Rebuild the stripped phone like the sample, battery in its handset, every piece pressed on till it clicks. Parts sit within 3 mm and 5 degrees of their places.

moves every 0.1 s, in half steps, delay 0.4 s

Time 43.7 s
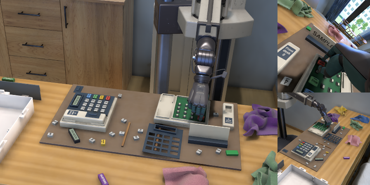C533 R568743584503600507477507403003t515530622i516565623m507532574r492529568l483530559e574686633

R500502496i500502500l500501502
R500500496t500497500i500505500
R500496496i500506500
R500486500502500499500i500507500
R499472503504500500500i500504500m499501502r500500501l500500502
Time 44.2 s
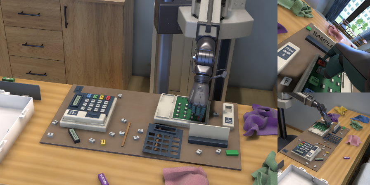C533 R568743584503600507477507403006t515529622i515566623m507534579r492529572l483531563e574685633

R501474513507500500500t500501500i499500500m499503508r499502506l499501507
R504488528511498498500
R505500530509498499500
R501502516504500500500i500498500
hold
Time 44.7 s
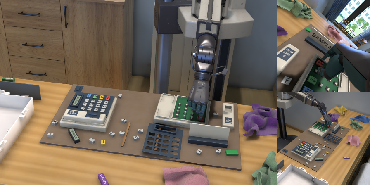C533 R568739585503600509477509403012t515526622i515572622m507534580r492529573l483531564e574683632

hold
Ri500499500
Ri500499500
Ri500499500
Rt500503499m500500499r500500499
Rt500500501i500503500m500500499
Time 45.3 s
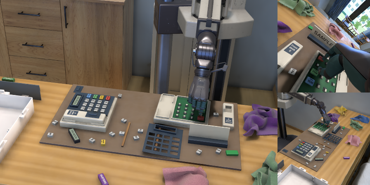C533 R569738590503599514478514404011t515527622i515569623m506536587r491531578l482532570e574680635

R499504498i500499500m500499500
R500510496t500502500
R500514496t501508497i501493499m500499497r501499496l501500498
R501514497t500500499i500501500m500501500r501500500l501501501
R499514498t500498500i500503500m500501501
R500518500t500501500i500500501m500500501r499500500l500500501
R500520500503500501500t501508498i501496499m500498496r500499496l501499497
Rt501510497i501494499
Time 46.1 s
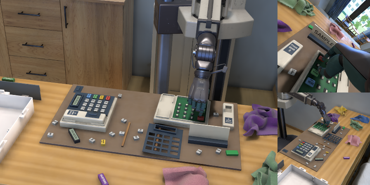C533 R569740589504599514478514404006t515530621i515567622m506536586r491531578l482532569e574682634

Rt499495502i499504501m500501501r500500501l500501502
Ri500503501l500501502
Rt499491502i499506501l500501502
R499512503i499507501l500500502
R501502502i499507501m500500501
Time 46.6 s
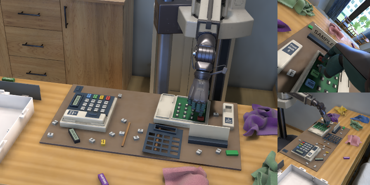C533 R568740589503599512477512403000t516536619i516564622m506535583r492531575l482531567e574683634

R500492500i499508501l500500501
R499480498
R487472491501498502500t500497500
R470472479499498503500t500494501i500503500
R448476462499496506500
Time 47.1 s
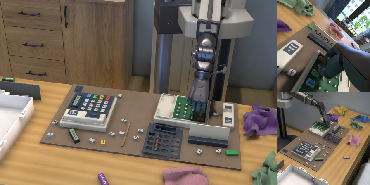C533 R569740589503599513478514403009t515527622i515567623m506537587r491531579l482532570e574682634

R424482447498492508500t500496500i500501500
R407490438498490508500
R397494438496492509500
R392496441495492510500
R389498445496492512500
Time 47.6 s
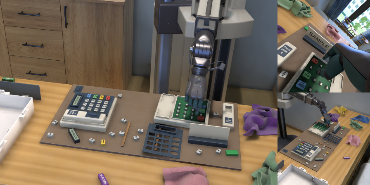C533 R562734585501599513479513403017t515523622i515574623m506537587r491531579l482532570e570677630

R387498448496492512500
R387500453495492510500
R385502457496490509500
R384504459496490509500
R385506464495492510500
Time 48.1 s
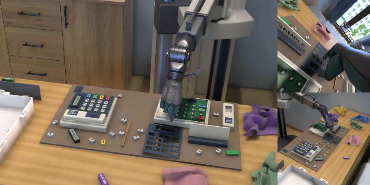C533 R535732569491599510487509401019t515521622i515573623m506537587r491531579l482532570e548677615

R385508468495492510500
R386510473495492510500
R392514479495494510500
R404518483495494508500
R423522487497494507500
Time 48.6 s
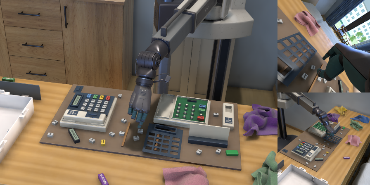C533 R503732558482598506494505400019t515521622i515573623m506537587r491531579l482532570e522678604

R448526493
R472526497
R489520498498500501500
R499510498
hold
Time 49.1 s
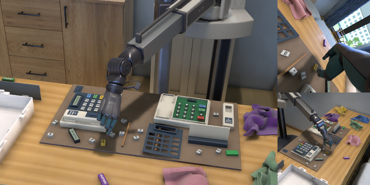C533 R475737552475597501501501400019t515521622i515573623m506537587r491531579l482532570e499684599

hold
hold
hold
hold
hold
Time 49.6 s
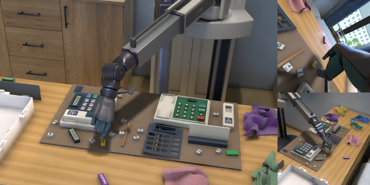C533 R471741552474597500501500400019t515521622i515573623m506537587r491531579l482532570e495688599

hold
hold
R502498499
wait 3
R502512499
R502524499501498502500
R503530498
R503532498500500500500
R502532499
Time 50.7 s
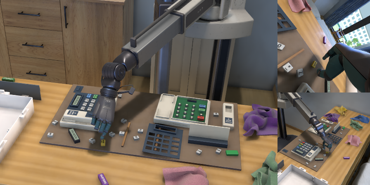C533 R472742552474597500501500400019t515521622i515573623m506537587r491531579l482532570e496688599

R500526500t500502500i500494500
R502518499t501505500i501491499
R502510499t500505500i501491499
R502504499t500505500
Rt500504500i500499500
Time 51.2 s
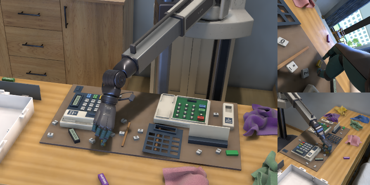C533 R472749551474597500502500400019t515521622i515573623m506537587r491531579l482532570e496694599

Rt500501499i500502500r500500499
Rt501506498i501497499m500499498r500499497l501500499
Rt501509497i501491498m500498496r500499496l502499496
Rt501509498i501490498m500498496r500499496
Rm500498496r500499496l502499496
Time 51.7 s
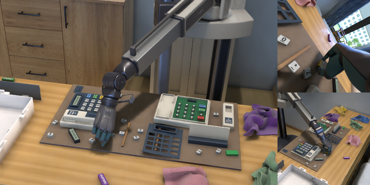C533 R472751551474597500502500400010t515526622i515566623m506536587r491531578l482532570e496696599

Rm500498496r500499496l501499496
Rt501509498m500498496r500499496l501499496
Rm500499496r500499496l501499496
R502496499i501491498m500499496r500499496l501500497
R502480499m500499496r500499496l501500497
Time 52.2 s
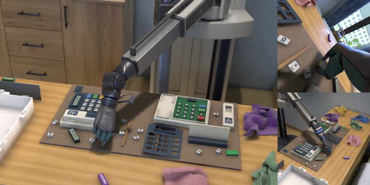C533 R472751551474597500502500400006t515528621i515564622m506534582r492530574l483531565e496696599

R509460499500496500500t501510497m500499496r500499496
R539444501500488500500m500499496r500499496l500501498
R574436505501476502500
R605446512503466501500m500500497r500500497l500501499
R624460516503460501500
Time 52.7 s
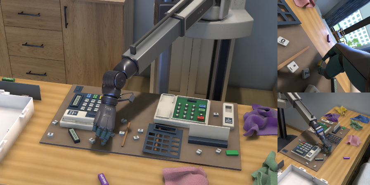C533 R472748551474597500502500400005t515528621i515564622m507532576r492528569l484530559e496695599

R634476524504456500500
R635486530504454500500m500500497r500501498
R632492537503452501500
R630496541503452501500
R630498548504452500500
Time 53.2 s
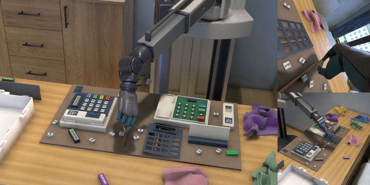C533 R497735554474596494529502404005t515528621i515564622m507532572r492528566l483531557e510682603

R627502555504452500500
R622504562503450501500
R621506568503448501500
R613508570504450500500
R604510571506452501500
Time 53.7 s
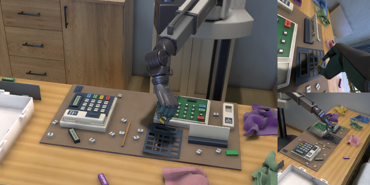C533 R532733565476596486567505426005t515528621i515564622m507532570r492529565l483531557e532679612

R587514566504460502500
R567518554503468501500
R542522537502476499500
R523522521502486499500
R510516508
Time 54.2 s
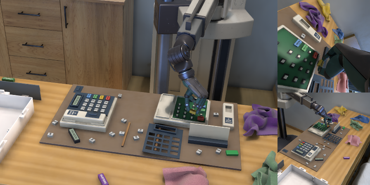C533 R562734583482596478592509462005t515528621i515564622m507532570r492529565l483531557e551679623

hold
hold
hold
hold
R499500498
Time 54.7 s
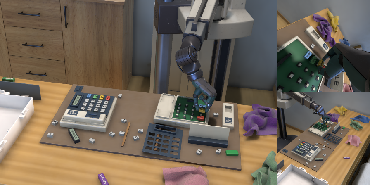C533 R571739591485596476597509477005t515528621i515564622m507532570r492529565l483531557e558683629

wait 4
R499502498
hold
hold
R499500498
Rt500509498r500500498
hold
R498504497501496497500
R497506495501492497500
R497510495
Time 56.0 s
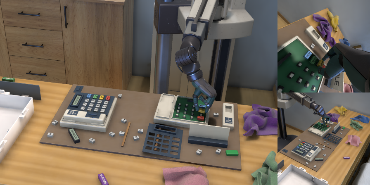C533 R570739591485596477597509476005t515528621i515564622m507532570r492529565l483531557e558683629

R501512497
R501510497
R500508500
R500508500
R500506500
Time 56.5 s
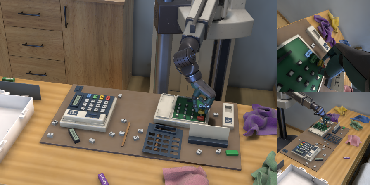C533 R570740590487596476598508480005t514528622i515564622m507532570r492529564l483531557e557684627

R499504498
hold
hold
Rt501506498i501494499
Rt500501500i500499500r500500499
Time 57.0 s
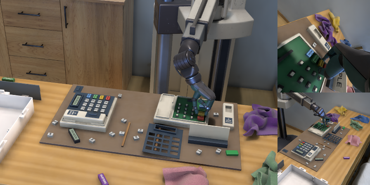C533 R570742590487596476598508480005t514528622i515564622m507532570r492529564l483531557e557686627

R501502497t500499500i500501500r500499500
Rr499500500
Rt500499500i500501500r500500499
Ri500502500r500501500
Rt500499499i500503500
Rt500499499i500504500
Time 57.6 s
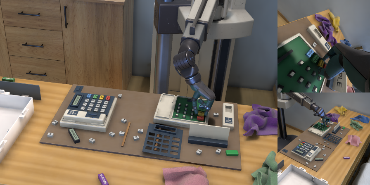C533 R570742590488596476598508480007t514526622i515565622m507532569r493528565l483531557e557686627

Rt500499500r500500499
Ri499504501
hold
R502502499i499503500m500500502r500500501l500500501
R502500499t500497500i500503500m500500505r499500503l499500504
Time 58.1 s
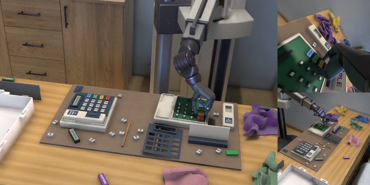C533 R570742590487596476598508480009t514525621i516566622m507532569r493529565l483531557e557686627

R502496499t501496500i500505500m500502510r499501505l499500505
R499490498504500500500m500501507r499501505l500501509
R496478498512502500500l500501506
R490472495520502502500t500504500i500499500m499503509r500502508l500502509
R478482495529502501500t500505500i500496500l500501506
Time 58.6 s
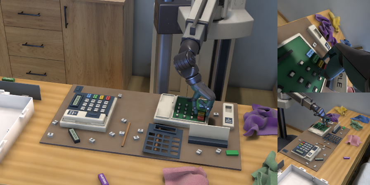C533 R570743590487596476598508480012t514524622i515570623m507532571r492529566l483531558e557686627

R471496495532504501500t500505500
R473500495524504501500t500504500i500497500
R483502496517502501500t500499500i500498500
R492502498t500503499i500496500m500500499r500500499
Rt500501500i499500500m500500501
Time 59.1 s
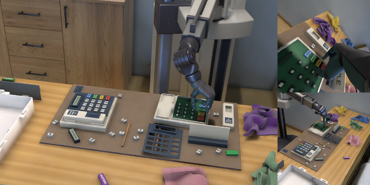C533 R568738590487599490597511480015t515523622i515573623m506535584r492531577l482532569e555681620

Rt500501500i500499500
hold
hold
hold
R502504503
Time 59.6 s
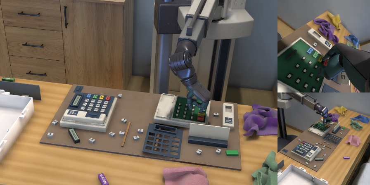C533 R564738590486599503597514480010t515527621i515569623m506536587r492532578l482532570e552681614

R503508508499500498500
R502510506
R501510502
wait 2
R499504498
R497504499
